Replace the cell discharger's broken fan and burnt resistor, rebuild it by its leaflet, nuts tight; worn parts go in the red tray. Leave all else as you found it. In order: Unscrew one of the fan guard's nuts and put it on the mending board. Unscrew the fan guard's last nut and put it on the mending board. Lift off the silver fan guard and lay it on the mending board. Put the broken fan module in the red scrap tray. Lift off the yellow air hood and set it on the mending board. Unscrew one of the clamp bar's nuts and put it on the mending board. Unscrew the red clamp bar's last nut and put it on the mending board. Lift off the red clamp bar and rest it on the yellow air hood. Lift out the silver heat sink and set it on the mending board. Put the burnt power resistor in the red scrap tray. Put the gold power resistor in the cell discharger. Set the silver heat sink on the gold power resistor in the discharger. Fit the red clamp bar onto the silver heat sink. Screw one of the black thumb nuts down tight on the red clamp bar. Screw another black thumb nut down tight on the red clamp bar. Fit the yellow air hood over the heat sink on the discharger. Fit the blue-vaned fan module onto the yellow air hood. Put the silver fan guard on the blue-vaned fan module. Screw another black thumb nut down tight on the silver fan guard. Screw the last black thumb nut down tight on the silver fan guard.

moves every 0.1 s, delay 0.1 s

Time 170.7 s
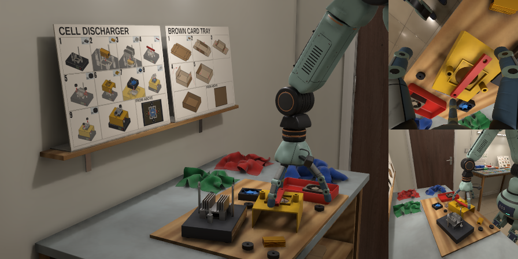C511 R562604546500600500405500530142t500411643i578544642m422544642e600474505

R500499500
R499493500
R497485499500499500500t500505503i498499502m503498502
R486478497502488499500t500514504i490494504m511494504
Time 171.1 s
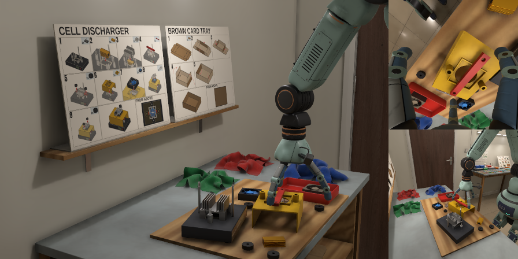C511 R562600546500600500404500530142t500412643i577544643m423544643e601472504

R472473496504473498500i489494504m511494504
R460474494504462497500i490494502m509495502
R453476493504456496500t500501500i488493501m512493501
R449478492505453495500i489494500m511494500
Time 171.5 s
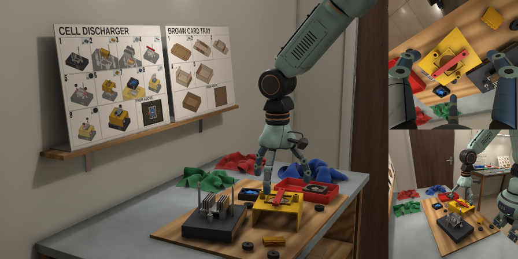C511 R549591544503600506401503487135t500425647i566538647m434538647e600471500

R448480492505453494500t500502500i490494500m510494500
R446485491504453493500t500510500i490494500m510494500
R445492491504453492500t500511500i490494500m510494500
R453504493503459492500t500510500i490494500m510494500
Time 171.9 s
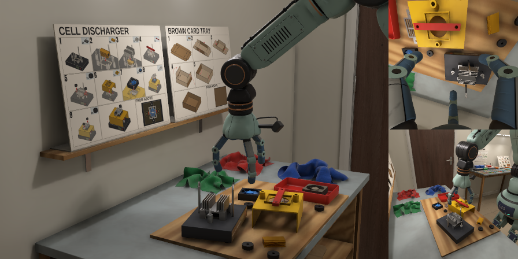C511 R524583540506598517440517422107t500433647i551529647m449529647e588477497

R462514494502466493500t500509500i496498500m504498500
R476520496502480496500t500509500i496498500m504498500
R490520498501492499500t500509500i496498500m504498500
R498514500t500509500
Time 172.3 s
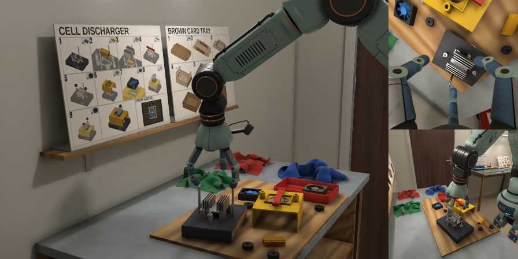C511 R512589539508597521470523407092t500442647i545526647m455526647e579484497

Rt500499500i496498500m504498500
R500501500t500498500i499499500m501499500
Rt500503500
Rt500505500
